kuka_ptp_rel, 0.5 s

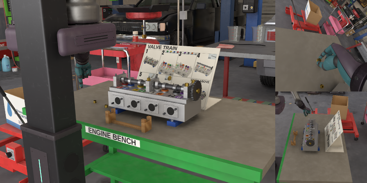R joints -78 77 -32 112 -18 -43 49, 357 329 106, 1 0 -100, 68 73 1, 1, tips 15 35 124, 16 59 126, 7 44 68, -10 40 60, -21 40 54. Torso joints 915. Base. Camera -734 -826 499, 77 57 -27, 59 -81 -3

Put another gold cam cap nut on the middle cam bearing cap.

PTP_REL {A1 0.68, A2 -0.42, A3 -0.04, A4 0.29, A5 -1.25, A6 -0.73, A7 -0.61}
GRIP(0.5)
SET_middle({middle_x 0.1, middle_y 0.6, middle_z -2.9})
SET_ring({ring_x 0.1, ring_y 0.5, ring_z -1.2})
SET_little({little_x -0.6, little_y -0.1, little_z -2.3})
